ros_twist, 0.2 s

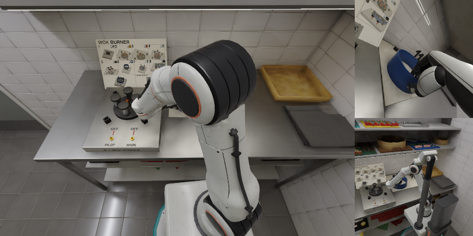R 592 75 84, 23 -39 -89, 69 -58 43, 24, tips 21 44 177, 30 89 178, 6 89 178, -17 89 173, -39 92 155. Base. Camera 15 150 711, 60 -6 -80, -10 -100 0

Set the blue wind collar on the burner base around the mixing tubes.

twist: {linear: {x: -0.001, y: -0.001, z: -0.026}, angular: {x: 0.00, y: 0.00, z: 0.00}}
gripper: {position: 0.015}
thumb: {thumb_x: 0.000, thumb_y: 0.015, thumb_z: 0.000}
index: {index_x: 0.000, index_y: -0.015, index_z: 0.000}
middle: {middle_x: 0.000, middle_y: -0.015, middle_z: 0.000}
ring: {ring_x: 0.000, ring_y: -0.015, ring_z: 0.000}
little: {little_x: 0.000, little_y: -0.016, little_z: 0.000}
cmd_vel: {linear: {x: 0.000, y: 0.000}, angular: {z: 0.00}}
